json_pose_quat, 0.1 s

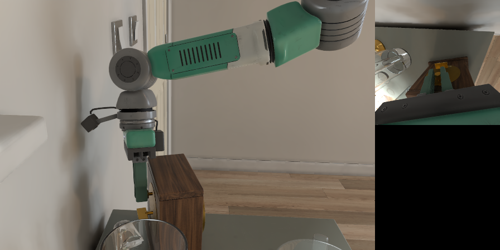R 442 296 958, -6 25 -97, 25 -93 -26, 15. Camera 353 838 1300, 1 -93 -36, -100 -2 2
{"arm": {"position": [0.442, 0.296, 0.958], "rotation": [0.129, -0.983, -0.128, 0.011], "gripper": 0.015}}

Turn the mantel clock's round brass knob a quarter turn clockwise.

{"arm": {"position": [0.443, 0.293, 0.957], "rotation": [0.184, -0.974, -0.126, 0.020], "gripper": 0.000}}
